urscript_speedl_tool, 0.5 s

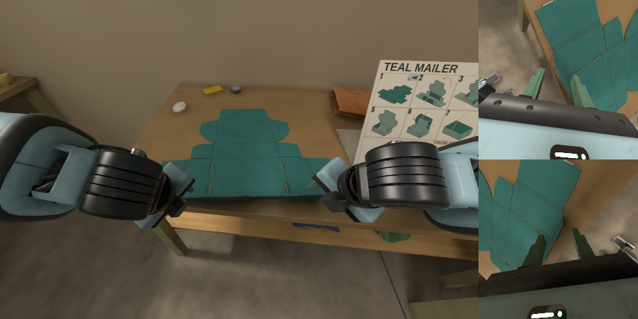R 194 363 215, -2 91 42, 64 33 -69, 49. L -138 366 208, -1 90 43, 62 -33 71, 49. Base. Head 0 48. Camera 436, 0 74 67, 100 0 0

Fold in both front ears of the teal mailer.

speedl(in_tool([-0.001, 0.001, 0.053, 0.02, 0.02, 0.00]), a=5) # right
rq_move(160) # right
speedl(in_tool([-0.004, -0.002, 0.053, -0.02, 0.02, 0.00]), a=5) # left
rq_move(159) # left
set_base([0.000, 0.000, 0.000])
set_head([0.00, 0.00])
